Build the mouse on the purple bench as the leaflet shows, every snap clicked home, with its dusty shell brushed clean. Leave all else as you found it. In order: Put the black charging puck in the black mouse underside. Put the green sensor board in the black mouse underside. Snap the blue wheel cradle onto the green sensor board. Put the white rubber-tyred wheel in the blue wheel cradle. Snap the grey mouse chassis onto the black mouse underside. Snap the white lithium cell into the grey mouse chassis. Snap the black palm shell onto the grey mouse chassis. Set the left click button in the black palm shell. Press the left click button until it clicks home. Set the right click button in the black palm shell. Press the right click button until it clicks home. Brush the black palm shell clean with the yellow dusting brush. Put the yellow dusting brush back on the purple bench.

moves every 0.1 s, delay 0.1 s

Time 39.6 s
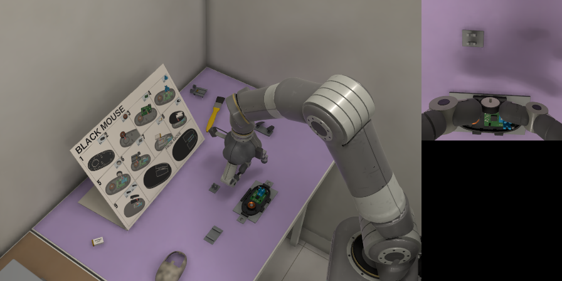C547 R531785475499600500555501583017t500478658i530599675m500518660r470600675e568650409

R531512495
R519514497
R510514499
R504510499
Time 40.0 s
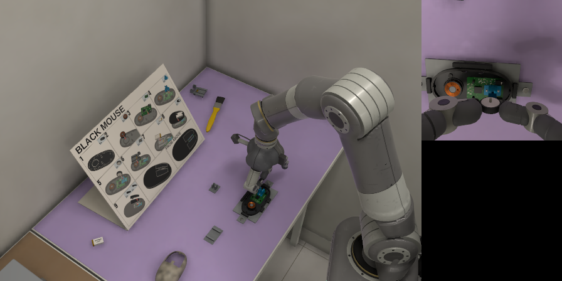C547 R543790474500600500555500584017t500478658i530599675m500518660r470600675e569650411

R501505500
R500502500
hold
hold
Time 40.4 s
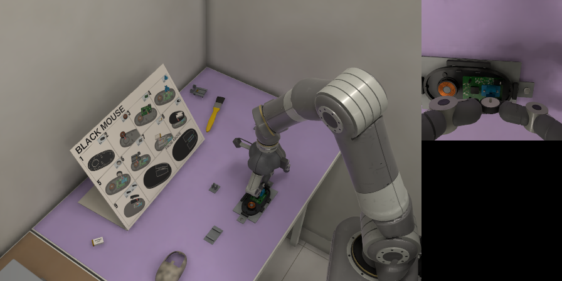C547 R544792473500600500555500584017t500478658i530599675m500518660r470600675e568650412

hold
R500501500
hold
R501502500
R501502500
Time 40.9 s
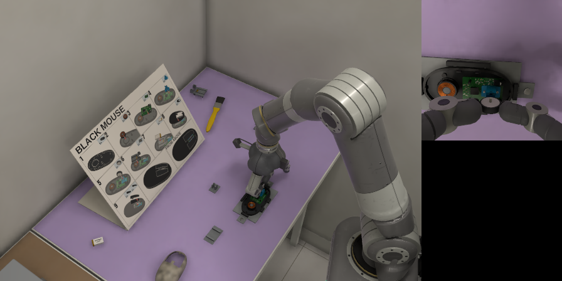C547 R544793474500600500555500584017t500478658i530599675m500518660r470600675e568650412

R500503500
R500504500
R500505500
R500505500
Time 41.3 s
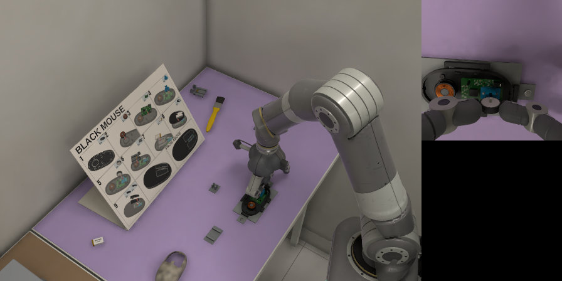C547 R544794474500600500555500584017t500478658i530599675m500518660r470600675e566651412

R500504500
R500504500
R500504500
R500504500
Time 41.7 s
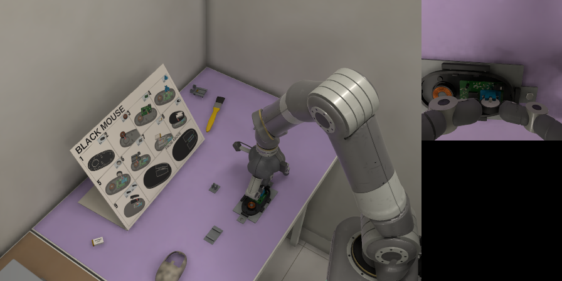C547 R544796474500600500555500584017t500478658i530599675m500518660r470600675e565652413

R500503500
hold
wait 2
Rt500503498m500496498
R500499500t500499500m500499500
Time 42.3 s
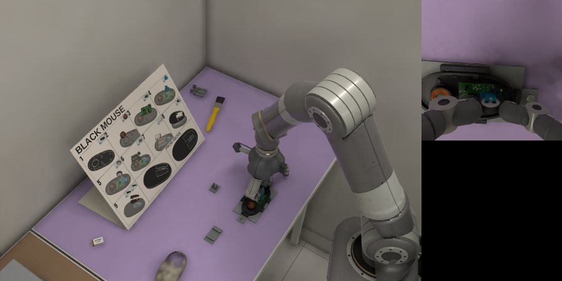C547 R544797474500600500555500584017t500478658i530599675m500518660r470600675e564652414

Rt500498500m500502500
R500499500t500497500m500503500
Rt500496500m500504500
Rt500498500i500507496m500504500r500507496
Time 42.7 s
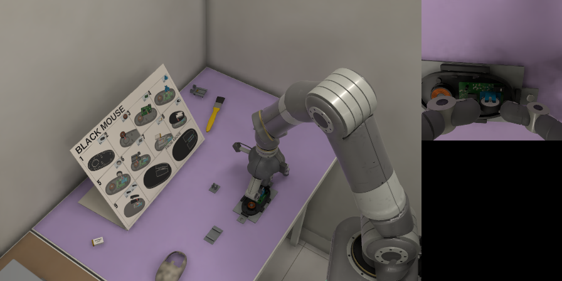C547 R544797474500600500555500584023t500475658i530600675m500521660r470600675e565652414

Ri500514491r500514491
Ri500515491r500519487
Rt500501500i500514490r500517488
Ri500512490r500512491
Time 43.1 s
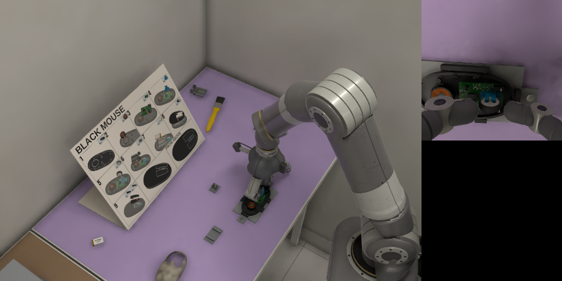C547 R544797474500600500555500584025t500474658i530614666m500523660r470617663e565652414

Ri500510492r500507494
hold
hold
Rr500504497
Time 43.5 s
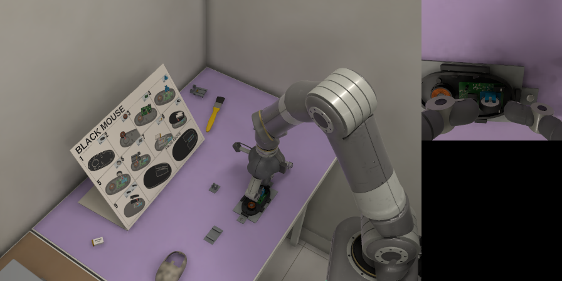C547 R544797474500600500555500584025t500475658i530624657m500523660r470621660e565652414

hold
Ri500501499r500503497
hold
hold
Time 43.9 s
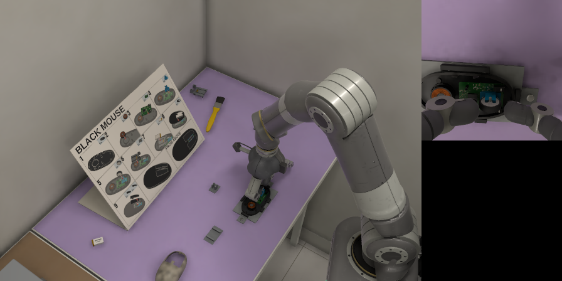C547 R544797474500600500555500584025t500475658i530624658m500523660r470625657e565652414

hold
hold
hold
hold
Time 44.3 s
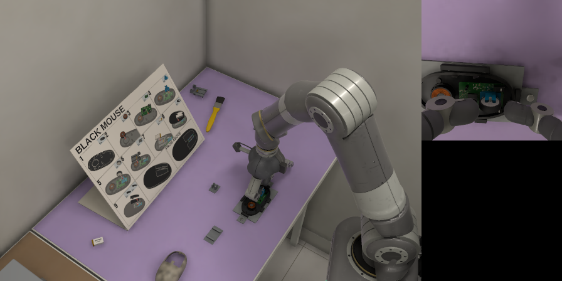C547 R544797474500600500555500584025t500475658i530623658m500523660r470625657e565652414

hold
hold
hold
hold
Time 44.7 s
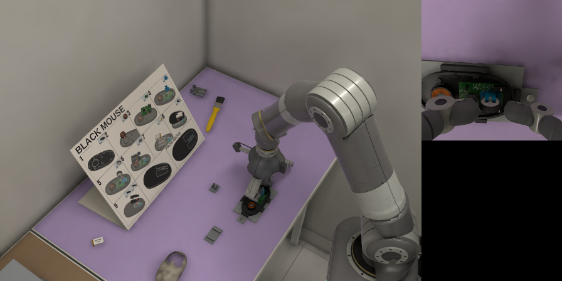C547 R544797474500600500555500584025t500475658i530623658m500523660r470625657e565652414

hold
hold
R500493499t500501500i500501499m500498499
R500486499t500503499i500499500m500494498r500497503
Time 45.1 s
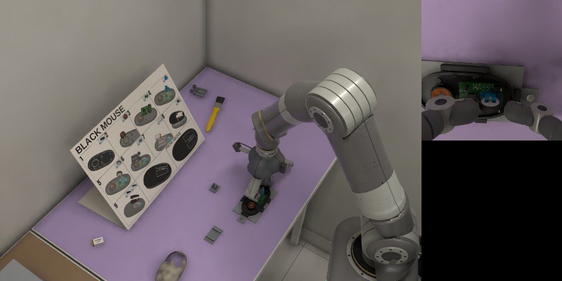C547 R544795473500600500555500584023t500475658i530623659m500522660r470625657e566652413

R500480500t500501500i500501499m500497499r500499501
R500475500i500503497m500501500r500500499
R499475499r500501499
R498479499499499499500m500502501
